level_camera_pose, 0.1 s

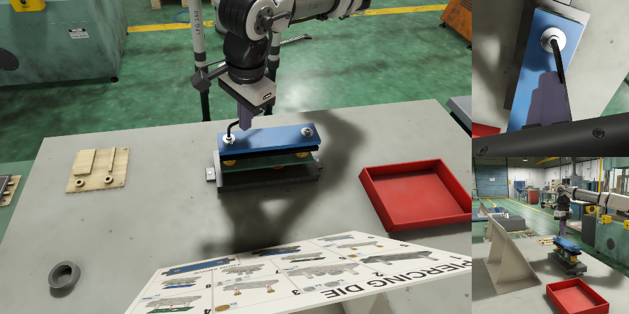R 18 402 408, 1 100 0, -62 0 78, 0. Base. Camera 568, 0 78 62, 100 1 0
R504600352501600500438500578000 B500500500

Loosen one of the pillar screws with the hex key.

R504598352501600500438500578000
